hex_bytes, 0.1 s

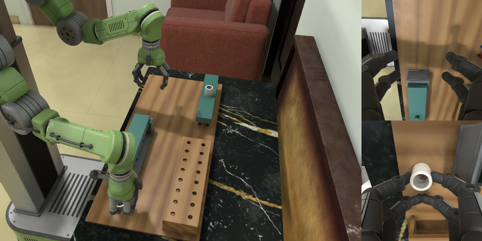R -128 827 512, 1 100 0, 18 0 98, 23, tips 18 -19 146, 18 19 145, -18 5 140, -18 -5 140. L -81 724 975, 0 100 0, 98 0 -18, 72, tips 18 44 147, 18 -44 146, -18 -44 146, -18 43 146. Base. Camera 1597, 2 69 73, 100 -4 0

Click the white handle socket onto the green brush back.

805803706806809801F018008008008008008008008008008008008008008008008008008006F0800800800800800800800800800800800800800800800
